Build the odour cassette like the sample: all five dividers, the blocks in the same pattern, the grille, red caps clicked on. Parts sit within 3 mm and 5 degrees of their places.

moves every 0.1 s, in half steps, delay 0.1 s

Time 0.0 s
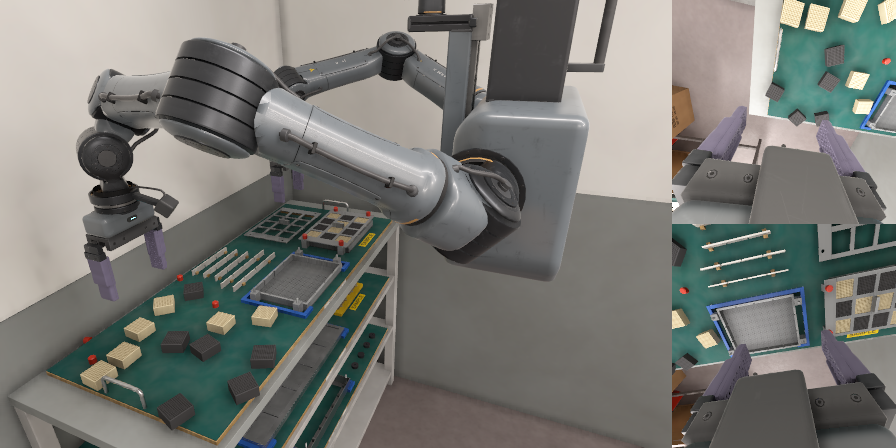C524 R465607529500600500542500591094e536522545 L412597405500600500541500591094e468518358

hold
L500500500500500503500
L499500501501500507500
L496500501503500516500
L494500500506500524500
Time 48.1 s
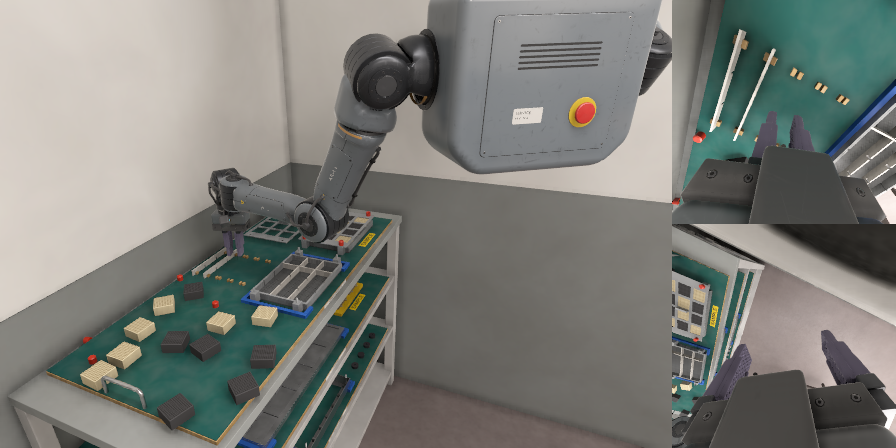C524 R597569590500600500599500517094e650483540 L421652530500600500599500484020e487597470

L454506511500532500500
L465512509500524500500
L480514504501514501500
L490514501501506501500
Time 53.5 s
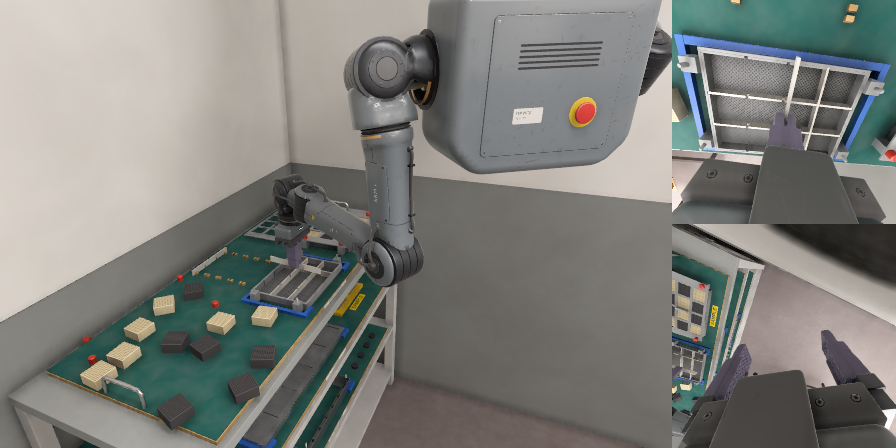C524 R597569590500600500599500517094e650483540 L468651507500600502545498589002e523605435

L507520496493496495500
L501514499496500498500
L499508499
hold
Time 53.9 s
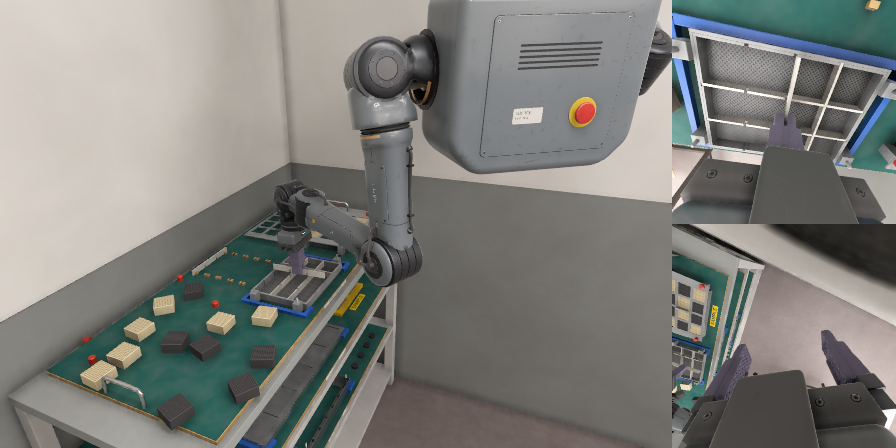C524 R597569590500600500599500517094e650483540 L470655506503600498542500591002e522606435

hold
hold
L500504500
L500508500499498499500
L500506500
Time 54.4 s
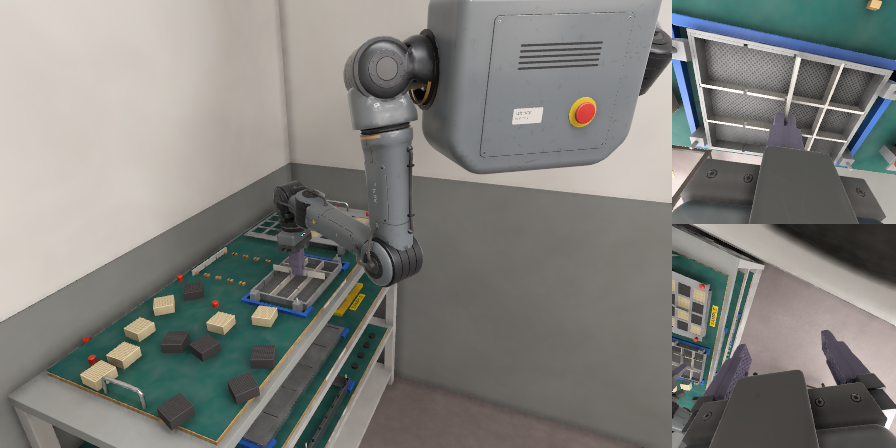C524 R597569590500600500599500517094e650483540 L470656506503600498542500591002e522606435

L499502499500498500500
L499502499
L499504499500498503500
L499504501
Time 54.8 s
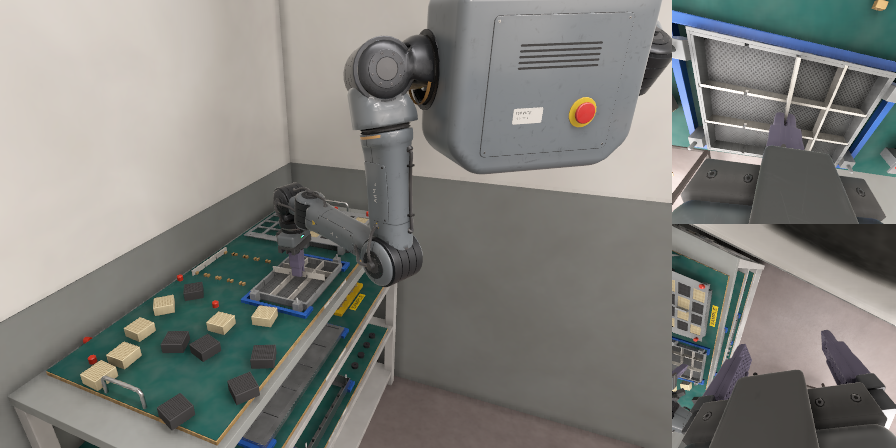C524 R597569590500600500599500517094e650483540 L470657506503600498540501592002e522606435

L499504501503500503500
L499504501503502503500
L499502499
L499500499500504503500
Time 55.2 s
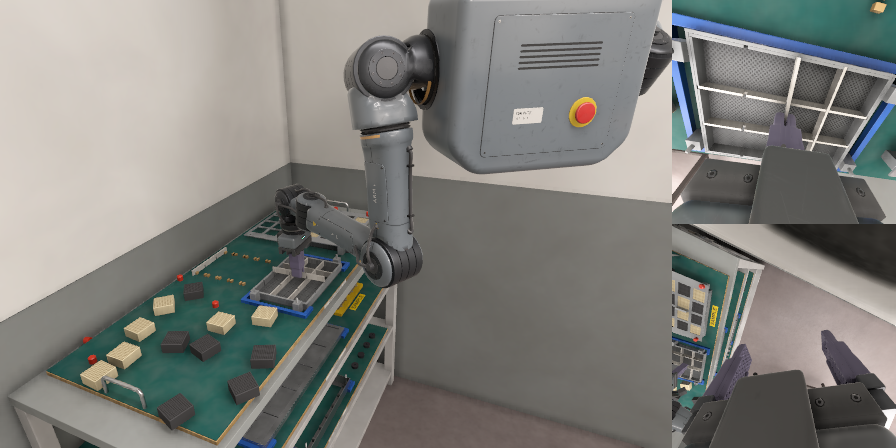C524 R597569590500600500599500517094e650483540 L469657506501600499541500591002e522605434

L499502499
L500508497
L501512499
L501510499
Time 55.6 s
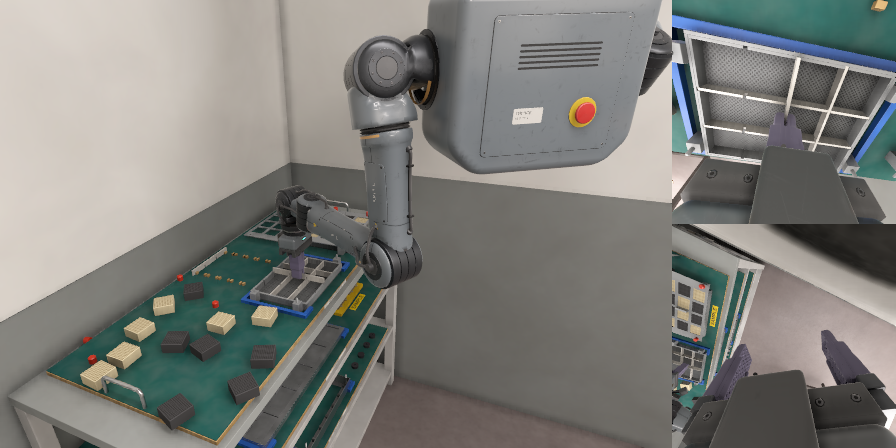C524 R597569590500600500599500517094e650483540 L469659506500600499542501591002e522605433

L500504500501498501500
L499502501
L499502501500500500500
hold
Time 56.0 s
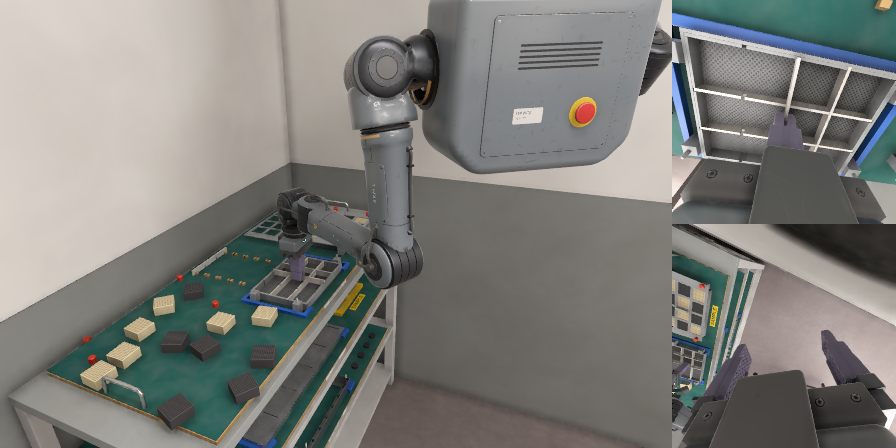C524 R597569590500600500599500517094e650483540 L469659506500600499541501591002e522605433

L501502501
hold
L500504500
hold
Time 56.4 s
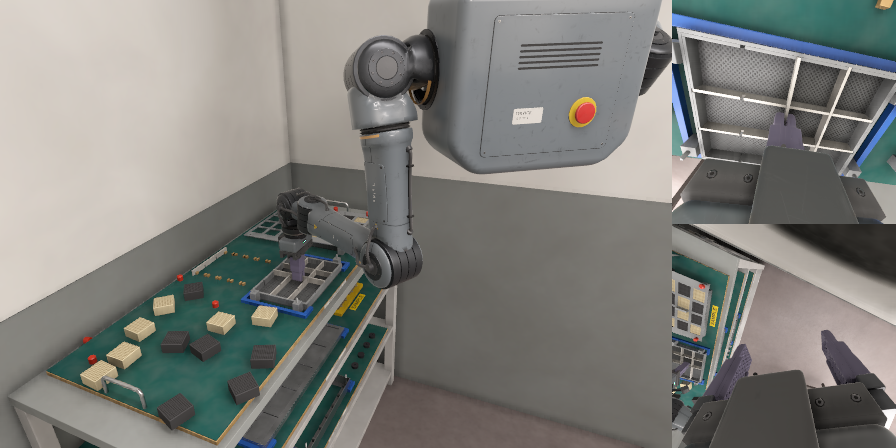C524 R597569590500600500599500517094e650483540 L469660506500600499542501591002e522605433

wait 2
L500502500
L500504500
L500506500
L500504500500500500518
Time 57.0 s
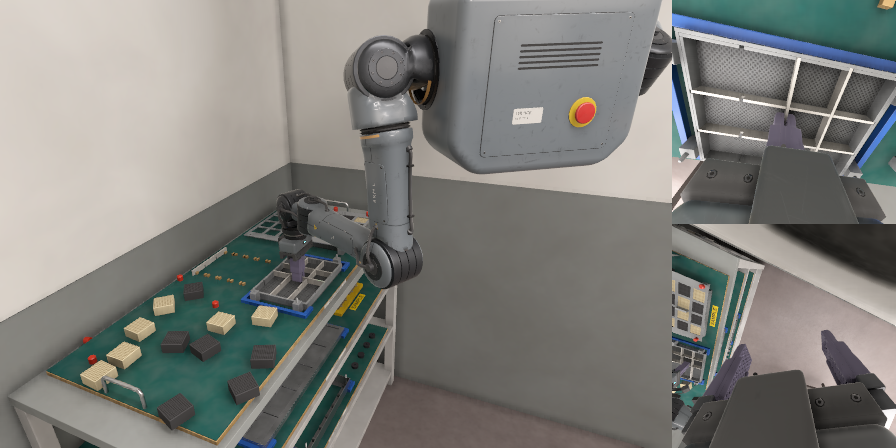C524 R597569590500600500599500517094e650483540 L469661506500600499541501591002e522605433

hold
hold
hold
hold
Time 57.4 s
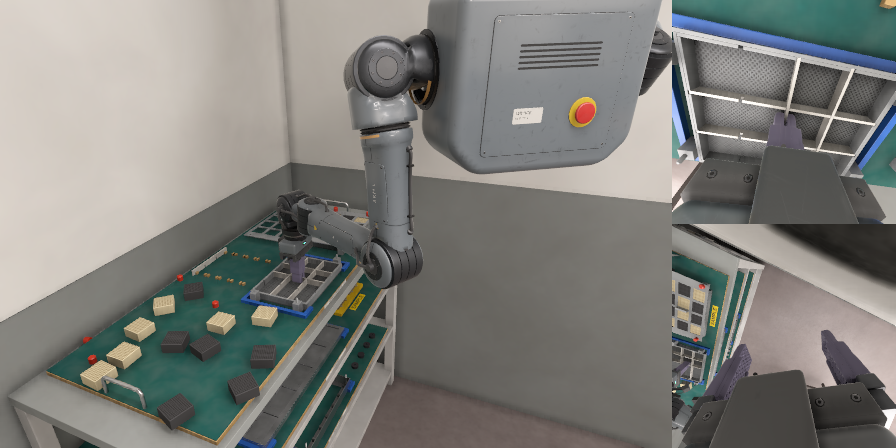C524 R597569590500600500599500517094e650483540 L469661506500600499541501591007e522605433

hold
L500498500
L500488500
L497476500500502500500
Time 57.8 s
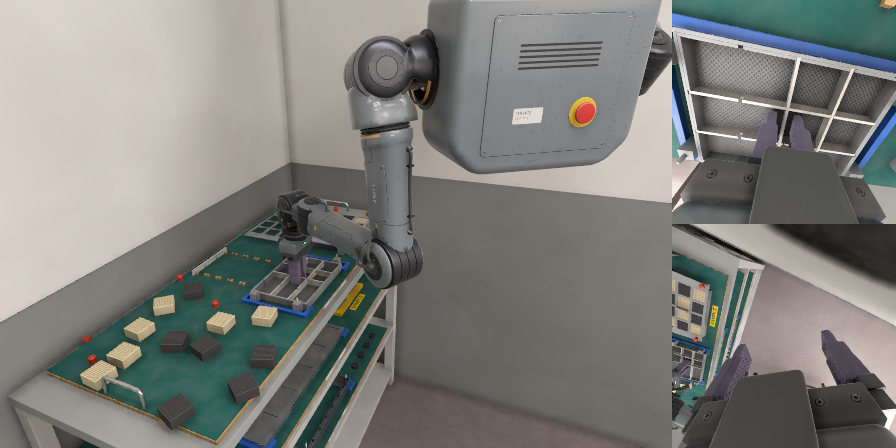C524 R597569590500600500599500517094e650483540 L469661506500600499541501591020e522605433

L490464504501506501500
L480460510501512501500
L465472518501524501500
L453486523501532501500
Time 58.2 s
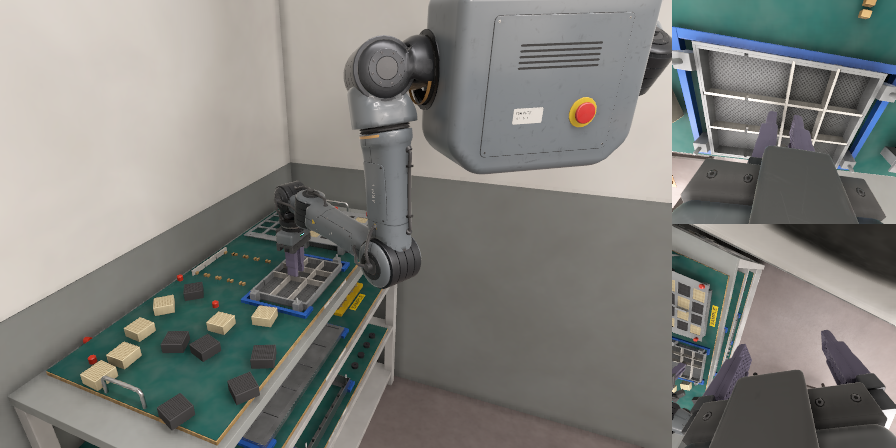C524 R597569590500600500599500517094e650483540 L467654507499600500546500589020e521606434

L446496524500534500500
L445500525500536500500
L443500526500538500500
L445500525499538501500
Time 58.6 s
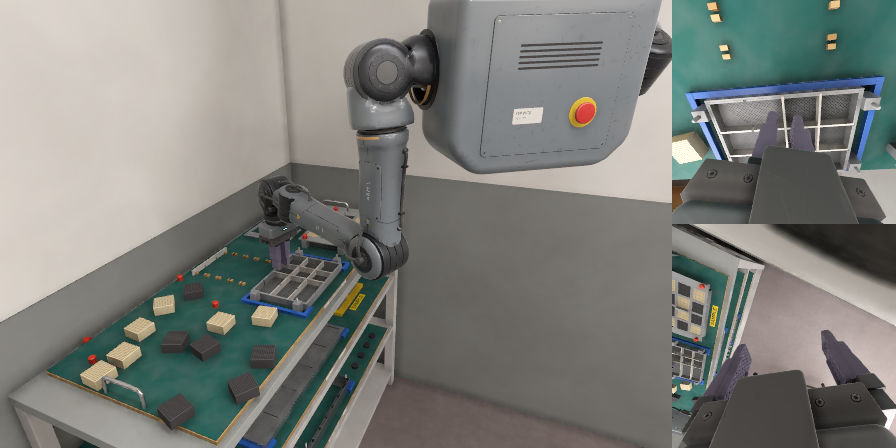C524 R597569590500600500599500517094e650483540 L454652513499600501570500571020e514606447

L445498525499536501500
L445498525500536500500
L445500525500536500500
L445500525499536501500
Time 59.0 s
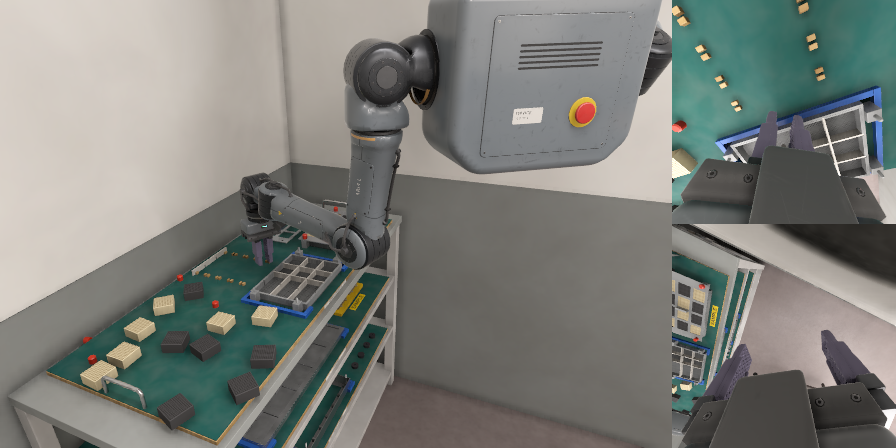C524 R597569590500600500599500517094e650483540 L442652519499600501587500549020e506605457

L445500525497536500500
L445500525499536499500
L445498525500538500500
L445498525500538500500
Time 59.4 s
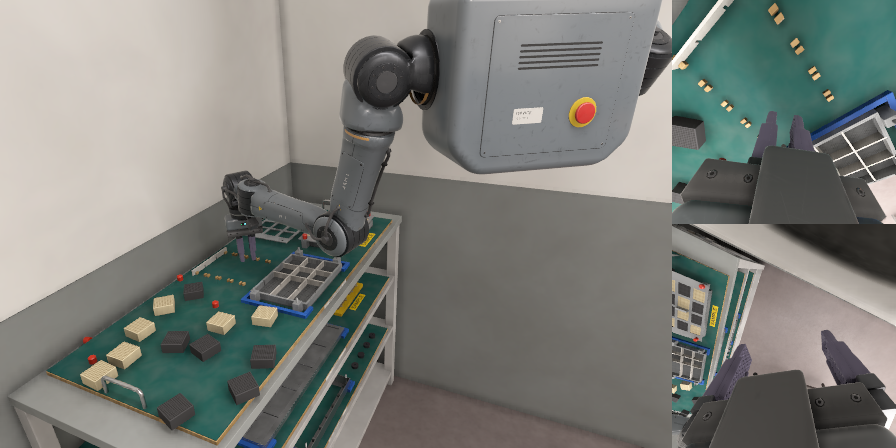C524 R597569590500600500599500517094e650483540 L430652524500600499597500522020e495601465

L445500525500536500500
L445500525501536501500
L445500525501536501500
L445500525500536500500
